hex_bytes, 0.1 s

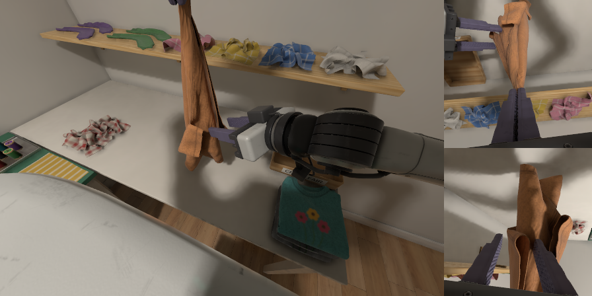R 2 259 296, -55 50 67, -77 0 -64, 52. L -64 12 302, 20 85 49, -94 3 34, 2. Base. Head 24 49. Camera 1282, 0 76 65, 100 0 0

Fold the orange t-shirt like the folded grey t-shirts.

800800800800800800CEA800800800800800800FFF800800800800800
